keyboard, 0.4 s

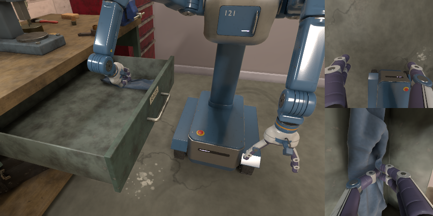R -185 439 839, 21 66 72, 17 -75 64, 0, tips 0 -4 146, 12 5 148, -12 5 147. L 352 546 427, -2 100 -5, -96 -1 30, 126, tips 0 75 145, 12 -74 147, -12 -74 147. Camera 1085, -2 59 81, 100 3 0

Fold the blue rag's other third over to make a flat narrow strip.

R> a8 s33 k13 j4
